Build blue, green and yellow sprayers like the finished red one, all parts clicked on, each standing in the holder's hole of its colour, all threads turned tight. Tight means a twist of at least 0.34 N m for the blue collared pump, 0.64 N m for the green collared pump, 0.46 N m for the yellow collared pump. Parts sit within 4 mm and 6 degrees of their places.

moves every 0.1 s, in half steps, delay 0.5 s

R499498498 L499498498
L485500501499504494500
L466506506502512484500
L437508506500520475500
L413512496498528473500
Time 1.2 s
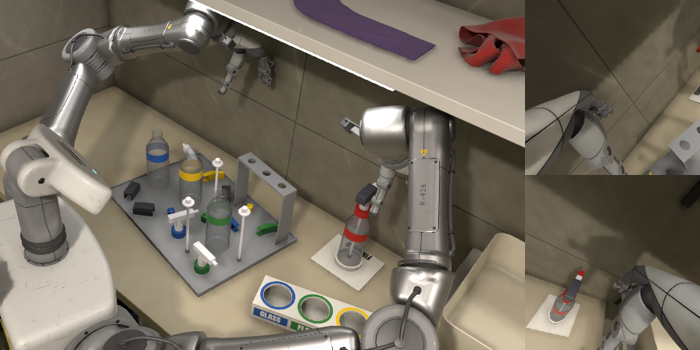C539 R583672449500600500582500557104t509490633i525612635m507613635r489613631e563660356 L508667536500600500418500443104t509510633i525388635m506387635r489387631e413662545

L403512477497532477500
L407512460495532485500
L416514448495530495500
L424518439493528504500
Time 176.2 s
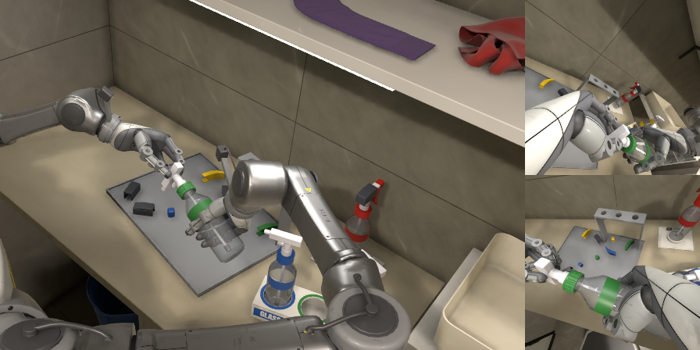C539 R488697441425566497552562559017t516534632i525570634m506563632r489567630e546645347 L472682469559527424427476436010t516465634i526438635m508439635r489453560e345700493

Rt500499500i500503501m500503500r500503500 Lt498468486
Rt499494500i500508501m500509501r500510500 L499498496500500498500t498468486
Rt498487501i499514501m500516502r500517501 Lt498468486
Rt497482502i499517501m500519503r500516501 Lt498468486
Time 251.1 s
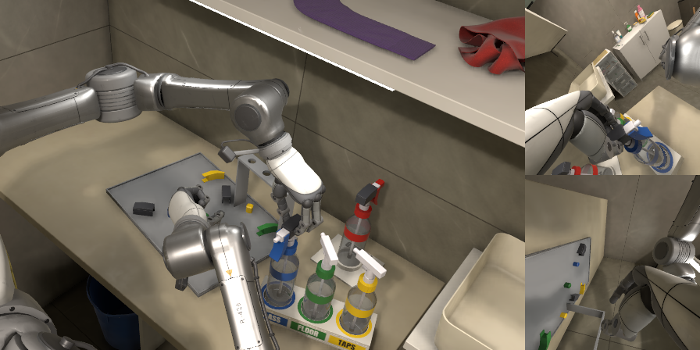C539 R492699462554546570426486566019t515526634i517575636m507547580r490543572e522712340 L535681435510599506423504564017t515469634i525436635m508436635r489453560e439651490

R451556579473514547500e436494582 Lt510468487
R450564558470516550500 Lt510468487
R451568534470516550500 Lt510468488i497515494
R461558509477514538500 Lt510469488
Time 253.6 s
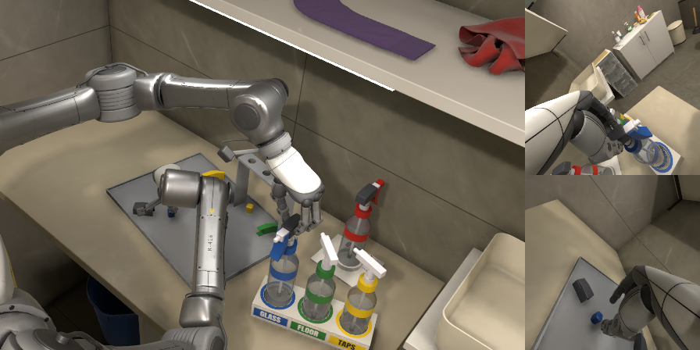C539 R467728497509595530460476588019t515526634i517575636m507547580r490543572e492716382 L534681435511599506423505564017t515469634i525436635m507436635r489453560e439651490

R500516502 Lt513468488
Lt513468487
Lt513468487
Rt500502500i499498500 Lt513468487
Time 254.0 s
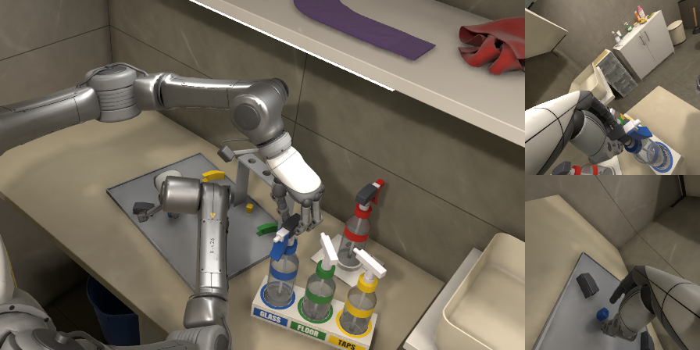C539 R468735498510595529460477588019t515526634i517575636m507547580r490543572e494715382 L534681435511599506423505564017t515469634i525436635m507436635r489453560e439651490

Rt501505500i500495500 Lt513468487
Ri500494500 Lt513468487
Rt501505500i500494500 Lt513468487
Rt501505500i500494500 Lt514468487
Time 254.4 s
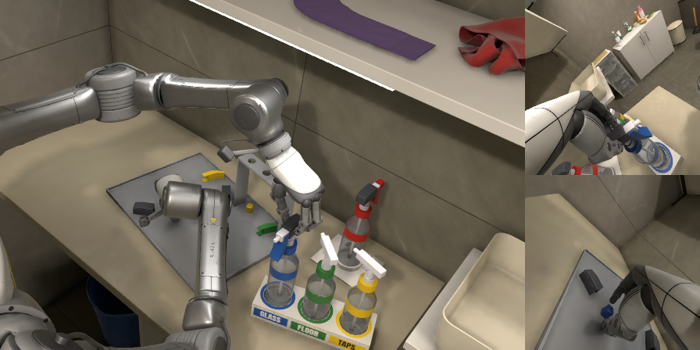C539 R468738499509595530460476588018t515527634i517575636m507547580r490543572e493716381 L534680435511599506423505564017t515469634i525436635m507436635r489453560e439651490

R498502500t501505500i501494500 Lt514468487
Rt501506500i501494500 Lt514468487
Rt501506500i501494500 Lt514468487
Rt501507500i500494500 Lt514468487
Rt501505499i500498499 Lt514468487
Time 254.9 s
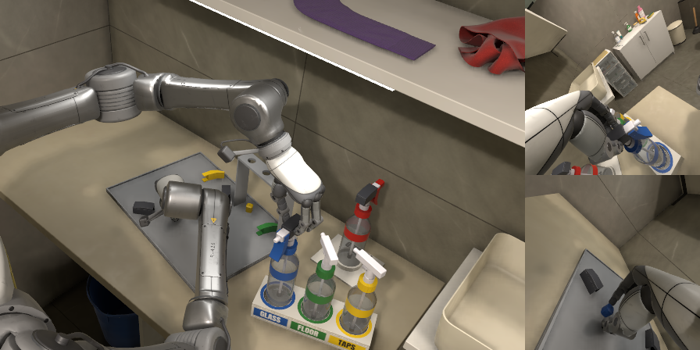C539 R468738499509595530460476588013t515529634i517570636m507547580r490543572e493716381 L534681435511599506423504564017t515469634i525436635m507436635r489453560e439651490

Rt502513496i502488496m500500499r500500499 Lt514468487
Rt502523491i504478490m500500496r500500497 Lt514468487
Rt503530488i505471486 Lt514468487
Rt503529488i506471486m500500497r500500497 Lt515468487
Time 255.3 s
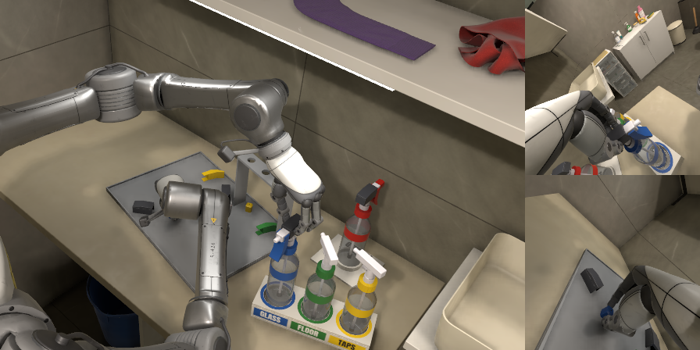C539 R468738499509595530460476588007t515532635i517563636m507547580r490543572e493716381 L534681435511599506423504564017t515469634i525436635m507436635r489453560e439651490

Rt503529488m500500497r500500497 Lt515468487
Rt503529488m500500497r500500497 Lt515468487
Rt503528489m500500497r500500497 Lt515468487
R499496498t503530488i506470485m500500497r500500497 L499498498502502500500t515468487
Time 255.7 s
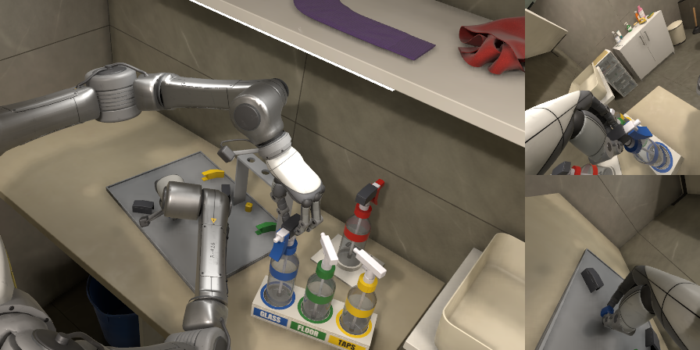C539 R468738499509595530460476588003t516535635i517562636m507547579r490543570e493716381 L534681435511599506423505564017t515469634i525436635m507436635r489453560e439651490

R497476493t503531487i506469484m500500497r500501497 L499504498502516499500t515468487
R496454489500498498500t502528489i505472487m500500497r500501497 L497510495500532498500t515468487
R491444484499494494500t501520494i503480492m500500497r500501497 L497518493500544500500t515468487
R488450479497486485500t501516495i503483494m500500497 L498520491502550500500t515468487
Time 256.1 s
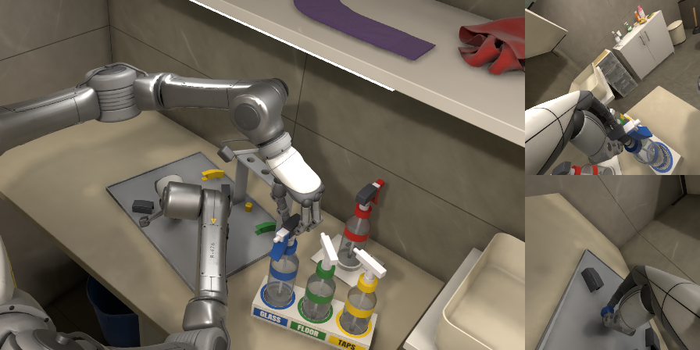C539 R468738499509595530460476588003t516536634i517561636m507547574r490543566e493716381 L534681435511599506423505564017t515469634i525436635m507436635r489453560e439651490

R481472469497474470500t501516495m500501497r499501499 L497516493502544499500t515468487
R474494461496462456500t501521493i503480492r499502499 L497510493500532498500t515468487
R474504453496456448500t502523492i503477490 L499504496500516500500t515468487
R479506448494454445500t502526490i504474488 L499500498t515468487
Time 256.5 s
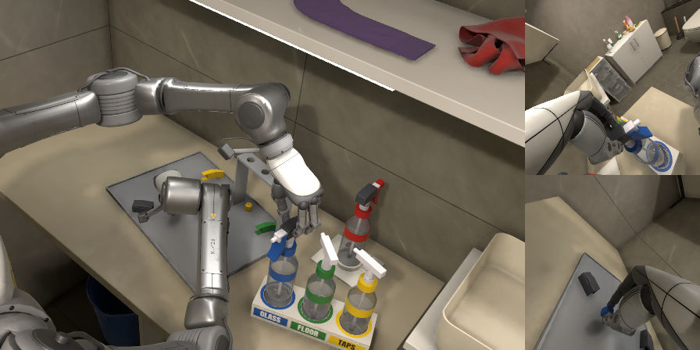C539 R467732498509595530459476588003t516536634i518561636m507548571r490544562e494715381 L534682435512599504434505575017t515469634i525436635m507436635r489453560e440654489

R486506443495456443500t503529488i506472486 Lt515468487
R493504441495456443500t503532486i506469484e554442504 Lt515468487
R504500437495458443500t503532486e567424505 Lt515468487
R513498435495460443500t503532487e559428501 Lt515468487
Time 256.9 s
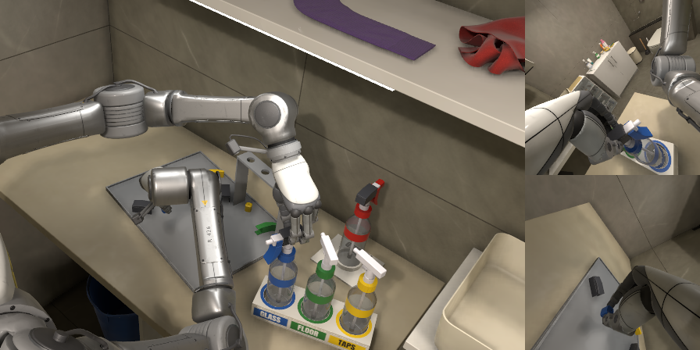C539 R464728491526591532437491577004t516535635i517561636m507549567r489546560e499710383 L534686434513599501458505591017t515469634i525436635m507436635r489453560e443658485

R522496431495462441500t503531487e548440495 Lt515468487
R531492427496464439500t503532487e548442489 Lt515468487
R544488424496466439500t503532487e549440483 Lt515468487
R553482422494468439500t503532487e552436477 Lt515468487
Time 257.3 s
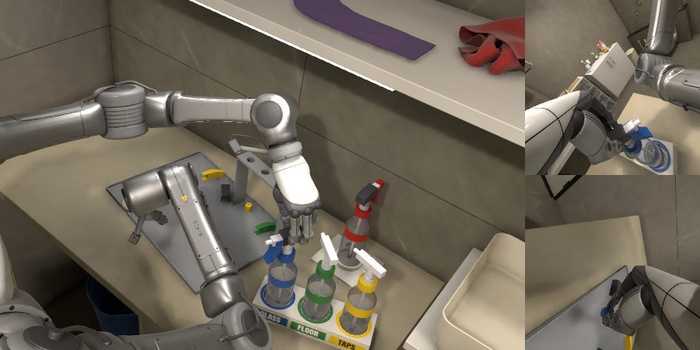C539 R462728480549576542419523553003t516535634i518561636m507549567r489547560e508702383 L534686434513599501458504591017t515469634i525436635m507436635r489453560e444659484

R564476420493472441500t503532487e551432473 Lt515468487
R569472422492476445500t503532487e551430467 Lt515468487
R573466425491480451500t503532487e548430460 Lt515468487
R574460429490486455500t503532487e547428457 Lt515468487
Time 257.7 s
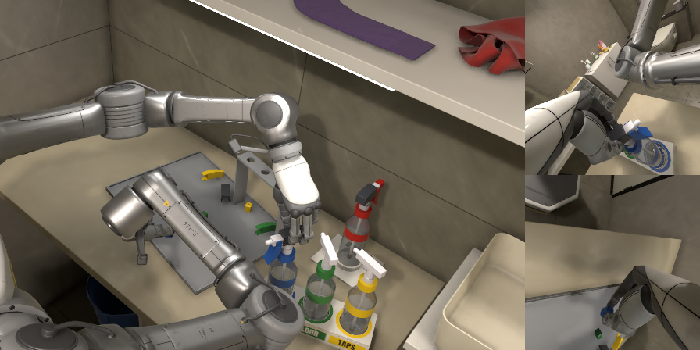C539 R468726466564552557425559531003t516535634i518561636m507549567r489547560e520688382 L534686434513599501458504591017t515469634i525436635m507436635r489453560e444659484

R575454431489490460500t503532487e539426456 Lt515468487
R575448435488494464500t503532487e538424451 Lt515468487
R569438440486500472500t503532487e532424452 Lt515468487
R564430445483504477500t503532487e523420456 Lt515468487
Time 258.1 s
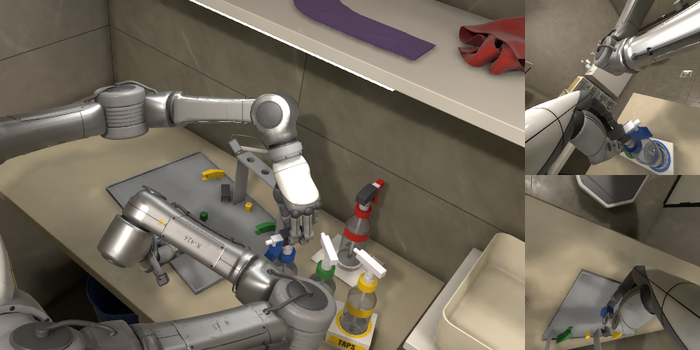C539 R482721450567527569451586514003t516535634i518561636m507549567r489547560e531675376 L534686434513599502458504591017t515469634i525436635m507436635r489453560e444659484

R557420450481510483500t503532487e519414463 Lt515468487
R547416457480514489500t503532487 Lt515468487
R535426471481516495500t503532487 Lt515468487
R526442485485516501500t503532487 Lt515468487
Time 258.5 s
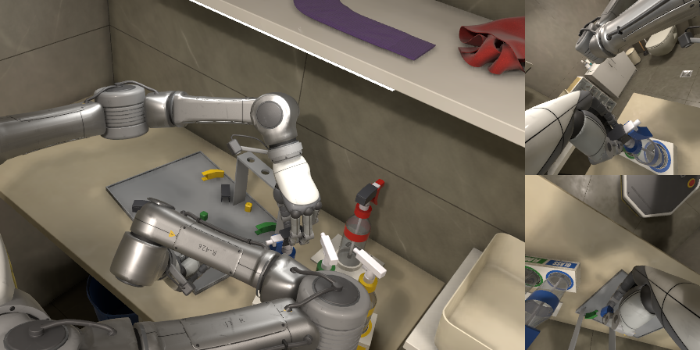C539 R498710436567514573475597504003t516535634i518561636m507549567r489547560e539659366 L534686434513599502458504591017t515469634i525436635m507436635r489453560e444659484

R524466502492510500500t503532487 Lt515468487
R526486510t503532487 Lt515468487
R517496508500502500500t502525491i504476489 Lt515468487
R506498501t501516495i502484494 Lt515468487
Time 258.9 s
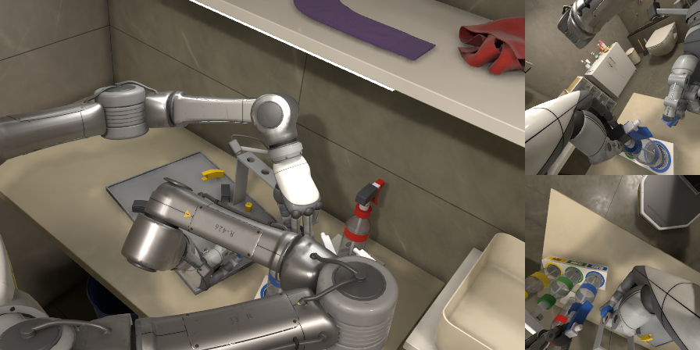C539 R510694426573517566485598492003t516535634i518561636m507549567r489547560e543642358 L534686434513599502458504591017t515469634i525436635m507436635r489453560e444659484

Rt501515495i502485494 Lt515468487
Rt501516495 Lt515468487
Rt501516495 Lt515468487
Rt501516495 Lt515468487
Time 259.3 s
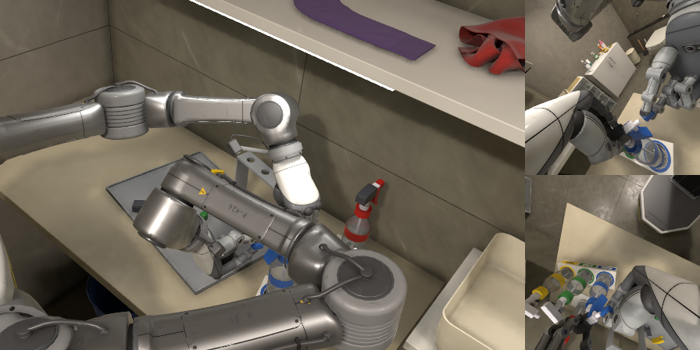C539 R516689426577521561484598487003t516535634i518561636m507549567r489547560e544635354 L534686434513599502458504591017t515469634i525436635m507436635r489453560e444659484

Rt501516495 Lt515468487
Rt501516495 Lt515468487
R496498501t501516495 Lt515468487
R494500501t501516495 Lt515468487
Rt501516495 Lt515468487
Rt501516495 Lt515468487
Rt501516495 Lt515468487
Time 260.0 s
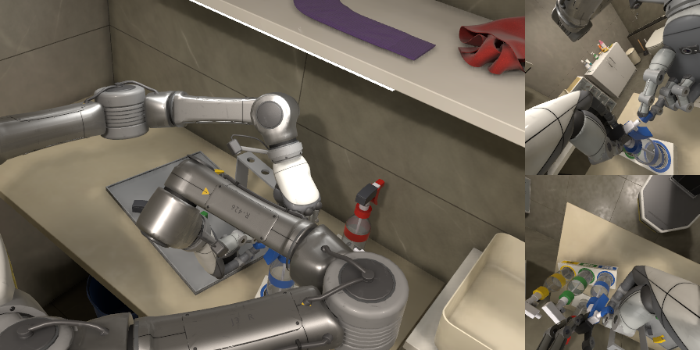C539 R516689426577521561483598488004t516535634i517561636m507549567r489547560e544635353 L534686434513599502458504591017t515469634i525436635m507436635r489453560e444659484

Rt501516495 Lt515468487
R496500499507502496500t501516495 Lt515468487
R492506498519506488500t501516495 Lt515468487
R492510498522506487500t501516495e495522519 Lt515468487
R496506499515504489500t500517495i503483494e497512514 Lt515468487
R502500500507502496500t500516495i503485494 Lt515468487
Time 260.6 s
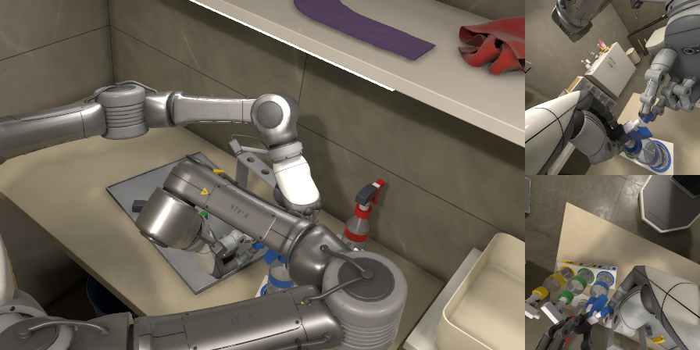C539 R516689426577521561483598488004t516535634i517561636m507549567r489547560e544636354 L534686434513599502458504591017t515469634i525436635m507436635r489453560e444659484

Rt500516495 Lt515468487
Rt500516495 Lt515468487
Rt500516495 Lt515468487
Rt500516495 Lt515468487
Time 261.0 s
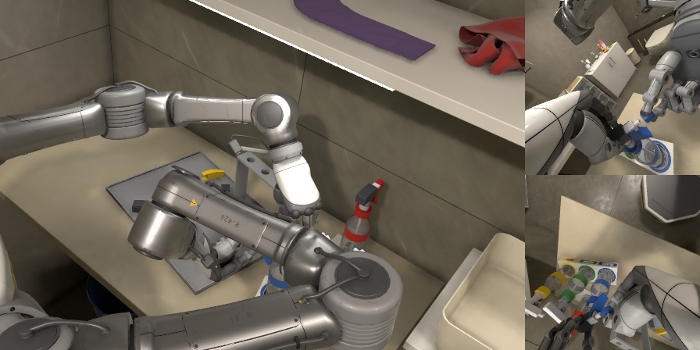C539 R515690426579510560489599498004t516535634i517561636m507549567r489547560e544638357 L534686434513599502458504591017t515469634i525436635m507436635r489453560e444659484

Rt500516495 Lt515468487
Rt501516495 Lt515468487
R496498499502500499500t501516495 Lt515468487
R498498500505500497500t501516495 Lt515468487
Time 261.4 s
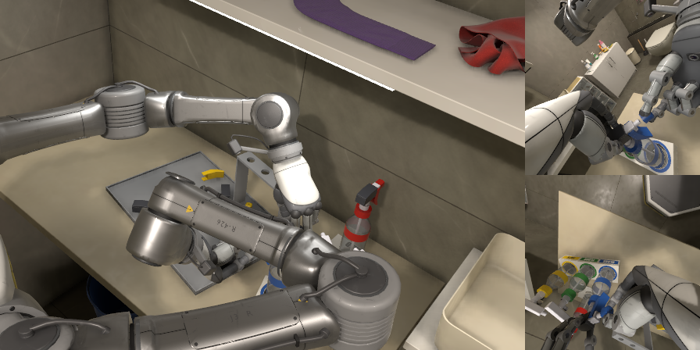C539 R516690426580506560491600501004t516534634i518561635m507549567r489547560e543639357 L534686434513599502458504591017t515469634i525436635m507436635r489453560e444659484

R500500500507500497500t501516495 Lt515468487
R502500500t501516495 Lt515468487
R502498500t501516495 Lt515468487
R501498502t501516495 Lt515468487
R501498502t501516495 Lt515468487
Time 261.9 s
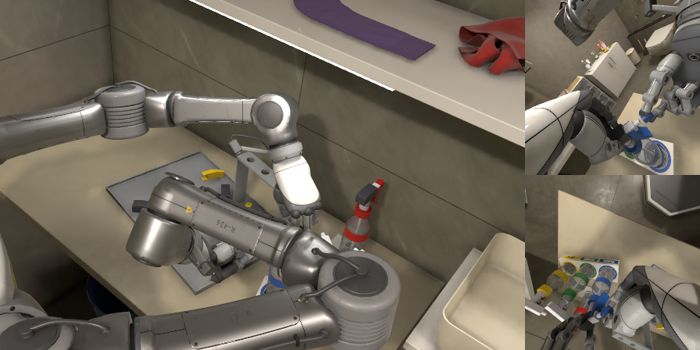C539 R516690426580505560492600502004t516534634i518561635m507549567r489547560e543639357 L534686434513599502458504591017t515469634i525436635m507436635r489453560e444659484

R503498503t501516495 Lt515468487
R504498501t501516495 Lt515468487
R504498501t501516495 L496498499t515468487
R503498503t501516495 Lt515468487
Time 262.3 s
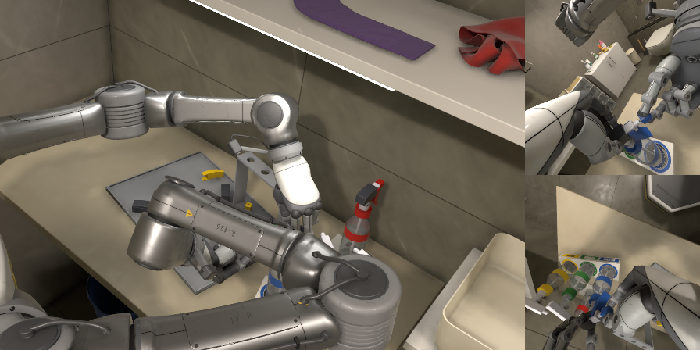C539 R516690426580503560492600505004t516534634i518561635m507549567r489547560e544640356 L534686434513599502458504591017t515469634i525436635m507436635r489453560e444659484

Rt501517495i502483494 Lt515468487
Rt501520493i502480492 L495498497t515468487i498514495
R500498500t502524492i503478490 L495498497500502500500t515468487
Rt502526490i505475488 Lt515468487
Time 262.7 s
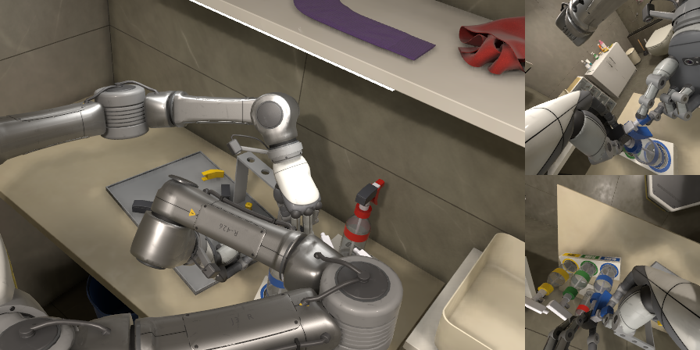C539 R518690427580503560492600505004t516534634i518561635m507549567r489547560e544639355 L534686434513599502458504591017t515469634i525436635m507436635r489453560e444659484

Rt503529489i506472487 Lt515468487
Rt503532487i503470485 Lt515468487i498515494
Rt504537483i506466481 Lt516464484i498517493m498520489
R503496503t504538482i507465480 L493498496t516463483i498518492m498521488
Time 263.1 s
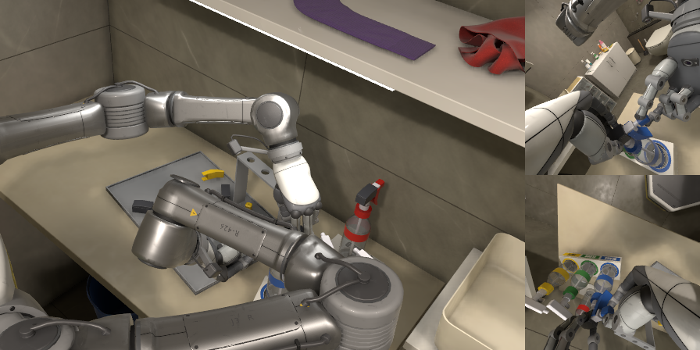C539 R518690427580503560492600505004t516535634i517561636m507549567r489547560e544639355 L534686434513599502458504591017t515469634i525436635m507436635r489453560e443659485

R507496506t504538483 L491498496t516462483m499520489
R509496506t504537483 L489498493t516462483i497518493m501518490
R511498507t504537483 Lt516462483m497521488
Rt504537483 L489498495500500502500t516462482i496517493m496522487
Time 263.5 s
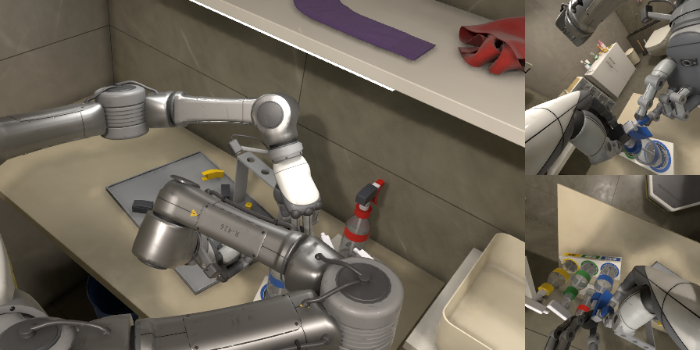C539 R518690427580503560492600505004t516535634i517560635m507549567r489547560e544639355 L534686434513599502459504591017t515469634i525436635m507436635r489453560e444659484

Rt504537483 Lt516462483
Rt504537483 L491498494t516462483m498521489
Rt504537483 Lt516462483m501518491
Rt504537483 Lt516461483m502516492
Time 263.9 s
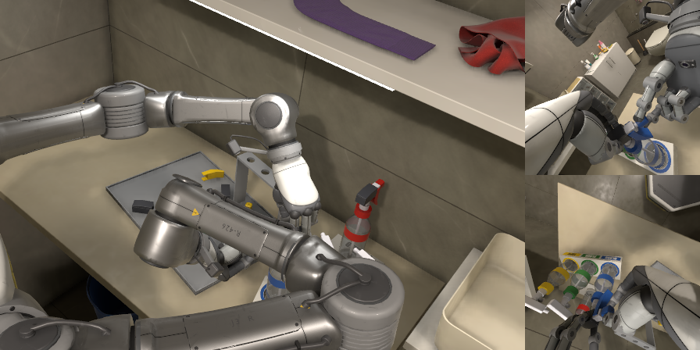C539 R519690428580503560492600505003t516536634i518561635m507549567r489547560e544639354 L534686433513599502458504591016t515469634i526436635m509436635r489453560e443659485

Rt504537483 Lt516462482m502517491
Rt504537483 Lt516462483i498518493m499520489
R507496506t504537483 Lt516462483
R511496507t504537483 L489498493t516462483
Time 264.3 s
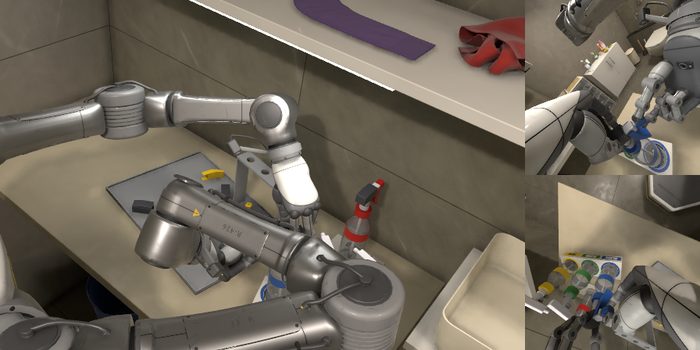C539 R519690428580503560492600505003t516536634i518561635m507549567r489547560e544639354 L534686434513599502458504591016t515469634i524436635m503437635r489453560e443659485

R513496507t504537483 L487498493t516462483
R513496507t505538482 Lt504463484m498517491
Rt505538482 Lt504463484
Rt505538482 Lt504463484
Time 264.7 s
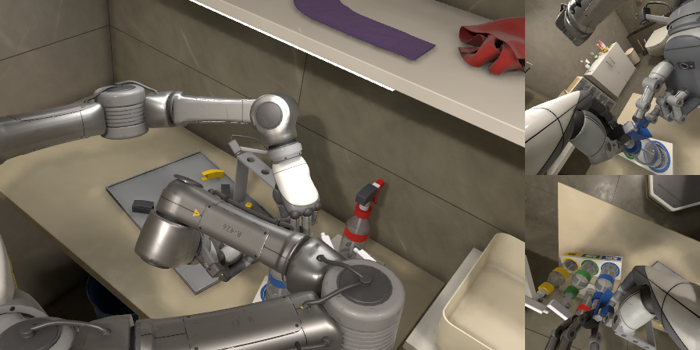C539 R519690428580503560492600505003t516536634i518561635m507549567r489547560e544639354 L534686433513599502458504591016t515469634i525436635m507436635r489453560e443659485

Rt505537483 Lt504463484
Rt505537483 Lt504463484
Rt505537483 Lt504463484
Rt505537482 Lt504463484
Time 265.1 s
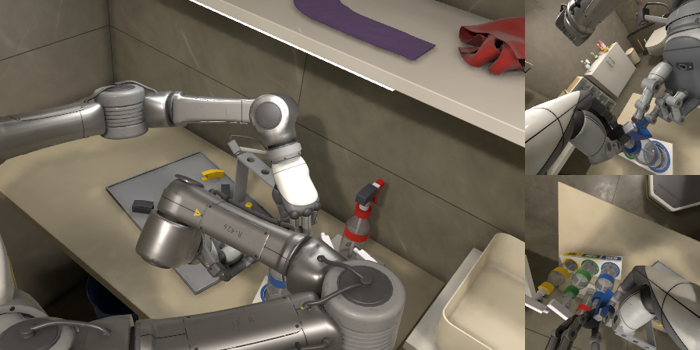C539 R519690428580504560492600505003t516536634i518561635m507549567r489547560e544639354 L534686433513599502458504591017t515469634i525436635m507436635r489453560e443659485

R512496509t505537482 L488498491t504463484
R514494509t505537483 Lt504463484
R514496509t505537483i507464480 L488498491t504463484
R513496507t505537483 L489498493498500501500t504463484
Rt505537483 Lt504462484
Rt504537483 Lt504463484
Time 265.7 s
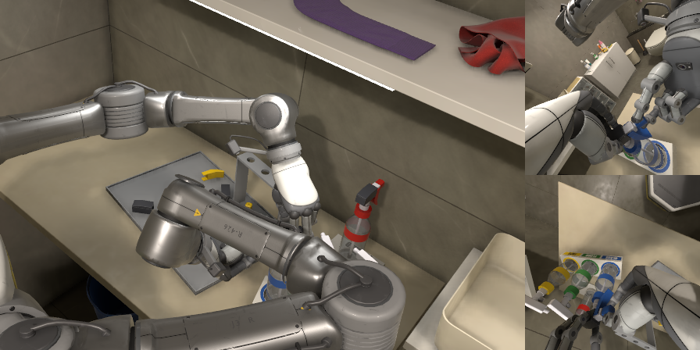C539 R519690428580504560492600505003t516536634i518561635m507549567r489547560e544639354 L534686433513599502458504591017t515469634i525436635m506436635r489453560e443659485

Rt505537483 Lt504463484
Rt505537483 Lt504463484
Rt505537483 Lt504463484
Rt505537483 Lt504463484
